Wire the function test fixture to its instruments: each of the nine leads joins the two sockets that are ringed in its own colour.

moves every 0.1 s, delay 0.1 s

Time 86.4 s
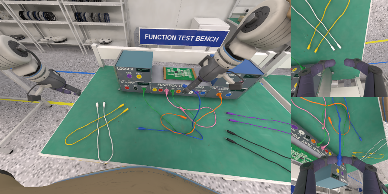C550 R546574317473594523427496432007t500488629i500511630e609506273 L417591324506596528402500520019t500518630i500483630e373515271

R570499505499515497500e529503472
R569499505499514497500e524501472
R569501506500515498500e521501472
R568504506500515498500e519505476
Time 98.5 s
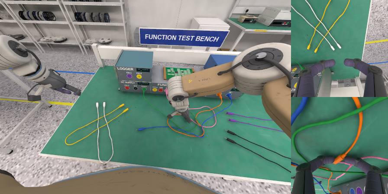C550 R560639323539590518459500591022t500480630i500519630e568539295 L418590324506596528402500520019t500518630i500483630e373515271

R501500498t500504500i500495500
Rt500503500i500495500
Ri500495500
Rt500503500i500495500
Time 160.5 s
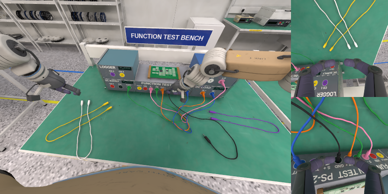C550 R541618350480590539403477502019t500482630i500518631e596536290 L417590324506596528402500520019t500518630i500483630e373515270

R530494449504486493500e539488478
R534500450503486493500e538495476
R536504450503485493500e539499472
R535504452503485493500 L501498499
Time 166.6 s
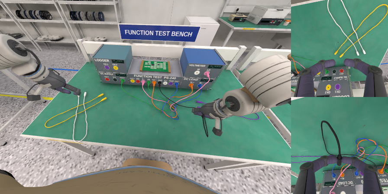C550 R568607305509593535405497531007t500488629i500512630e605513279 L417590324506596528402500520019t500518630i500483630e373515271

R499466499500528498500e467463489
R500472499501524498500e473472489
R500477499501516499500e484482491
R501481499501509499500t500515489i500475482e493489492
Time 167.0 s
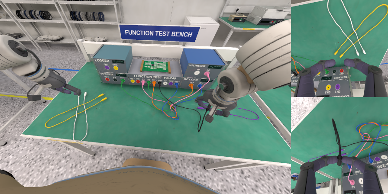C550 R568593305526593528427500569006t500489630i500512630e592497275 L418590325506596528402500520019t500518630i500483630e373515271

R501489499t500512492i500480486e498495496
Rt500508495i500485491
hold
hold
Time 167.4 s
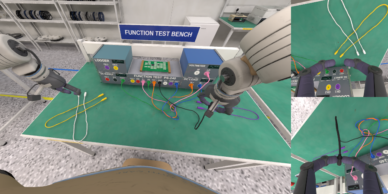C550 R568589305528592527431500572007t500488630i500512630e590493273 L418590325506596528402500520019t500518630i500483630e373515271

hold
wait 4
B500504504
B502514517
R499499499 B503529534
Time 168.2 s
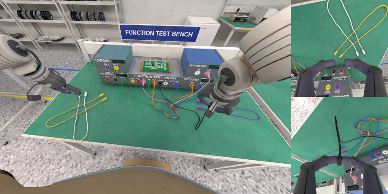C550 R567589305528592527430500572007t500488630i500512631e590494272 L417590325506596528402500520019t500518630i500483630e373515271

B505543550
B505552560
B505557566
R501499497 B505558567
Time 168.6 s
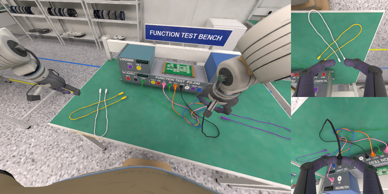C550 R567589305528592527430500572007t500488630i500512631e593494270 L417590324506596528402500520019t500518630i500483630e377515272

B505552561
B504543551
B503530535
R505500498500500501500 B502516519
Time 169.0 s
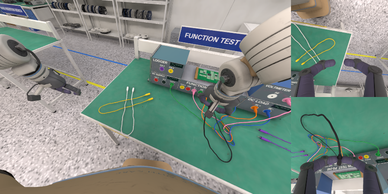C550 R568589305528592527431500572007t500488630i500512631e594494271 L418590324507596528402501520019t500518630i500483630e377515272

B503509512
B508516521
B514528537
B519540553
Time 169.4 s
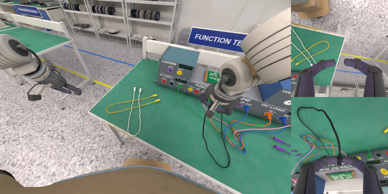C550 R567589306527593527431499572007t500488630i500512631e590494272 L417589325505596529402499521019t500518630i500483630e373514273

B522547562
B524550566
B524548565
B521544559
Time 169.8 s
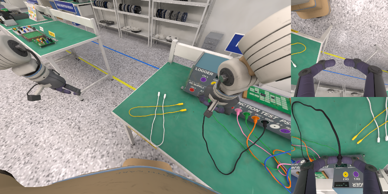C550 R568589305528592527431500572007t500488630i500512631e594494269 L418590324506596528402501520019t500518630i500483630e377515271

B517535548
B511523532
B505511515
hold
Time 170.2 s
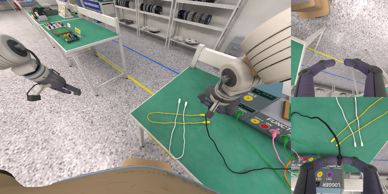C550 R569589305528592527431500572007t500488630i500512631e593494271 L418590324507596528402501520019t500518630i500483630e376515270

hold
hold
hold
hold
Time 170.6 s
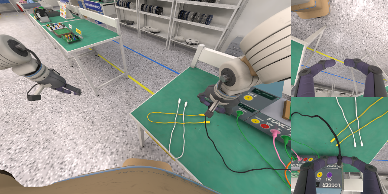C550 R567589305527592527431500572007t500488630i500512631e590494273 L417590325506596528402500520019t500518630i500483630e373515271

hold
hold
hold
hold
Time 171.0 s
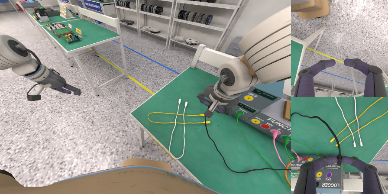C550 R568589305528592527431500572007t500488630i500512631e590494273 L418590325506596528402500520019t500518630i500483630e373515271

hold
R509504500
R519510502
R531518504
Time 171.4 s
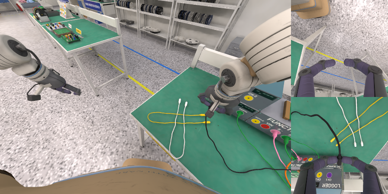C550 R570590306528592527430500572007t500488630i500512631e591494273 L418590325506596528402500520019t500518630i500483630e373515271

R540523505501500499500
R549530507t500509494i500483489
R554535508502499498500t500511493i500481487e539530498
R554539508502499498500t500513492i500478485
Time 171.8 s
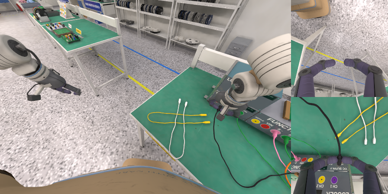C550 R587602309528592527430500572007t500488630i500512630e604503274 L418590325506596528402500520019t500518630i500483630e373515271

R550540509503500498500t500515490i500476482e540543494
R542540511t500517488i500474479e535549495
R532537512502500498500t500518487i500471477e526547496
R522530512e517540497
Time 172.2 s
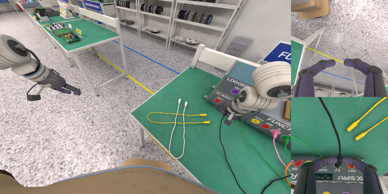C550 R606619313530591529430500572006t500489630i500511630e619520272 L417590325506596528402500520019t500518630i500483630e373515271

R514522510e509529499
R506511506i500472477e504517500
Re501505500
Rt500517488i500473479
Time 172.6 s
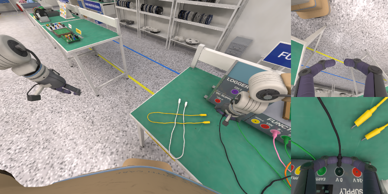C550 R611627317531590530430501572006t500489630i500511630e624532271 L417590325506596528402500520019t500518630i500483630e373515271

Rt500513491i500478484
Rt500510494i500483489
Rt500508495i500485491
hold
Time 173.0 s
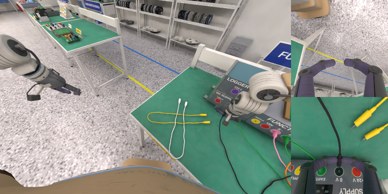C550 R611627317531590530430500571006t500488630i500511630e624532271 L417590325506596528402500520019t500518630i500483630e373515271

R499498499
hold
hold
R499499499
hold
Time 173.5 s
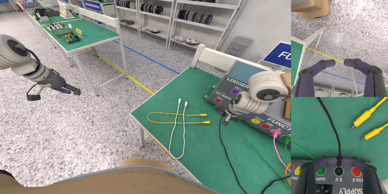C550 R611627317531590530430500572006t500488630i500511630e624532271 L417590325506596528402500520019t500518630i500483630e373515271

R500499499
R502498501499499501500
R506496505495499505500
R510495509493499507500
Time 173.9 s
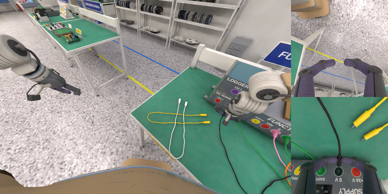C550 R611627317531590530430500571006t500488630i500511630e624532271 L417590325506596528402500520019t500518630i500483630e373515271

R511496511
R511499510e502506499
R510500508e503508498
R509500506e501506500
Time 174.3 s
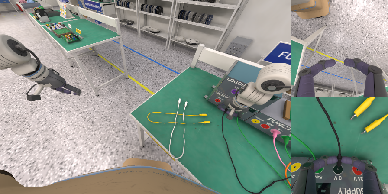C550 R614626321524594524429500571006t500488630i500511630e626532269 L417590325506596528402500520019t500518630i500483630e373515271

R506500506e499504502
R505500504
R505499503
R504498503
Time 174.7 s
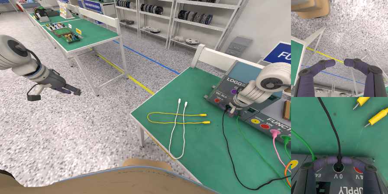C550 R618627324525594524429500571006t500488630i500511630e627535269 L417590325506596528402500520019t500518630i500483630e373515271

R504498504t500510494i500483489
R505498504t500512492i500480486
R504499503t500514491i500478484
R505498504t500516490i500475481
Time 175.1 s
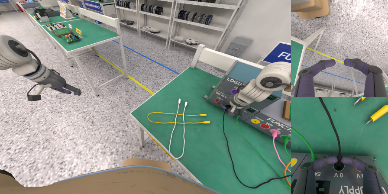C550 R619627326525594524429501570006t500488630i500511630e627535269 L417590325506596528402500520019t500518630i500483630e373515271

R505498504t500518488i500473478
R506498505t500518487i500472477
R506498505
R507498506
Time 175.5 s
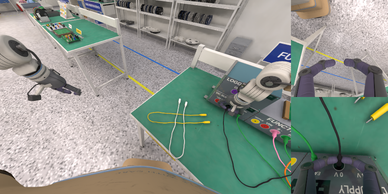C550 R620627327525594524429501570006t500488630i500511630e627535270 L418590325506596528402500520019t500518630i500483630e373515271

R506499505
R506498505
R506499505
R505500504
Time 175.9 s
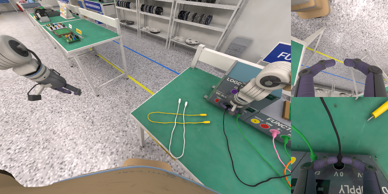C550 R621627327524594524429501570006t500488630i500511630e627535270 L418590325506596528402500520019t500518630i500483630e374515272

R503499502
R502498501
hold
hold
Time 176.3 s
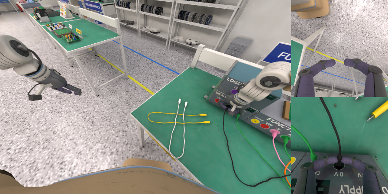C550 R621627327525594524429501570006t500488629i500511630e627535270 L418590325506596528402500520019t500518630i500483630e374515272

R501498500t500516489i500475482
R499498500500500500500t500507496i500488494
Rt500499500i500500501
R499497500t500497500i500503500
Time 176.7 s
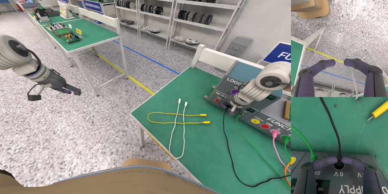C550 R620627327525594524429501570006t500488630i500511630e626535269 L417590325506596528402500520019t500518630i500483630e373515271

R499495499t500496500i500505500
R499493498t500495500i500506500
R496489494
R491484489500499501500t500498500
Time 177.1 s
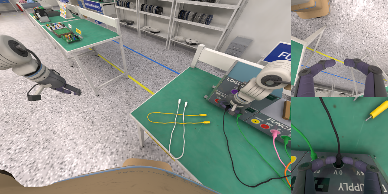C550 R620626327525594524429501570015t500483630i500515630e626535269 L417590325506596528402500520019t500518630i500483630e373515271

R479477482499495501500i500501500
R467473476498491501500t500501500
R454477473497489501500e492481504
R446484472497488501500e483476512
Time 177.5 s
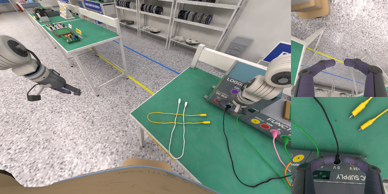C550 R611617320522594525424500565019t500481630i500518631e628530266 L417590324506596528402500520019t500518630i500483630e373515271

R442492473497488501500e477479519
R440497473496487502500e471485524
R439500474496487502500e463484527
R439500474497487502500e456483527
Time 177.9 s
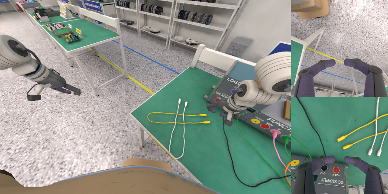C550 R588613310516595525414501551019t500482630i500518631e619522273 L417590325506596528402500520019t500518630i500483630e373515271

R440501473498487502500e451487526
R443504474498488502500e451497525
R450513477498489502500e454508524
R462521482498490501500
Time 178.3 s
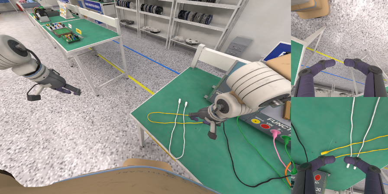C550 R563614300510596525406501535019t500482630i500518631e599516284 L417590325506596528402500520019t500518630i500483630e373515271

R478524489499493501500
R491522494499496501500
R499514498500498501500
hold
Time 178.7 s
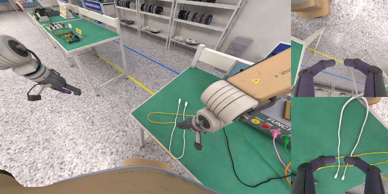C550 R552624295507597524403501525019t500482630i500518631e588524291 L418590325506596528402500520019t500518630i500483630e374515271

hold
hold
hold
hold
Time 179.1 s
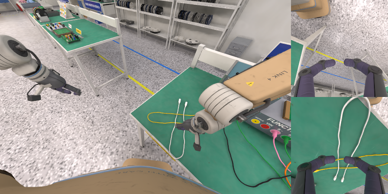C550 R552625295506597524403500524019t500482630i500518631e588525291 L417590325506596528402500520019t500518630i500483630e373515271

R502499499
hold
hold
hold
R501510498500504500500
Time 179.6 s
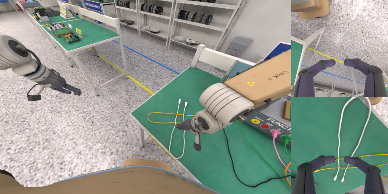C550 R553625295506597524403500524019t500482630i500518631e588525291 L418590325506596528402500520019t500518630i500483630e373515271

R502521497500508500500
R502526498500509500500
R502524498500507501500
R501519498
